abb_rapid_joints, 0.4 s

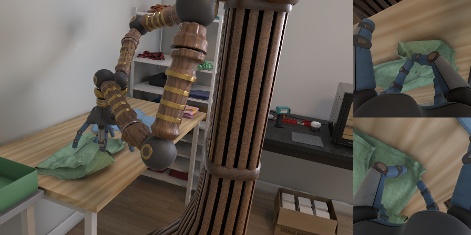R joints 45 81 -138 123 51 -58 -59, 422 -193 828, 0 0 -100, -89 46 0, 44, tips 0 -32 179, 146 0 158, 0 32 179, -146 0 158. L joints -103 -19 63 126 19 -115 -32, 411 71 884, 0 0 -100, -14 99 0, 0, tips 0 11 178, 116 0 177, 0 -6 174, -115 0 177. Torso joints 477. Base. Camera 54 1207 1427, 6 -95 -32, -99 -9 9
T_ROB_R: MoveAbsJ [44.9,81.0,-138.2,123.0,50.9,-57.8,-58.7], vmax, fine, tool0;
T_ROB_R: g_MoveTo 44.1;
T_ROB_R: Set_thumb [0.0,-32.0,178.7];
T_ROB_R: Set_index [145.8,0.0,157.7];
T_ROB_R: Set_middle [-0.2,31.7,179.0];
T_ROB_R: Set_ring [-145.7,0.0,157.9];
T_ROB_L: MoveAbsJ [-103.2,-19.3,63.4,125.5,19.2,-115.3,-32.2], vmax, fine, tool0;
T_ROB_L: g_MoveTo 0.0;
T_ROB_L: Set_thumb [0.0,11.4,177.5];
T_ROB_L: Set_index [115.8,0.0,177.3];
T_ROB_L: Set_middle [0.0,-6.4,174.0];
T_ROB_L: Set_ring [-115.2,0.0,176.9];
Set_torso [477.0];
Set_base [0.0,0.0,0.0];

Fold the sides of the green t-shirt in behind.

T_ROB_R: MoveAbsJ [44.7,81.4,-138.6,123.3,50.8,-57.2,-76.0], vmax, fine, tool0;
T_ROB_R: g_MoveTo 44.0;
T_ROB_R: Set_index [146.1,0.0,157.9];
T_ROB_R: Set_middle [-0.2,31.6,179.0];
T_ROB_R: Set_ring [-146.1,0.0,157.8];
T_ROB_L: Set_thumb [0.0,-8.5,164.5];
T_ROB_L: Set_index [115.7,0.0,177.4];
T_ROB_L: Set_middle [0.1,16.5,156.8];
T_ROB_L: Set_ring [-115.3,0.0,176.9];
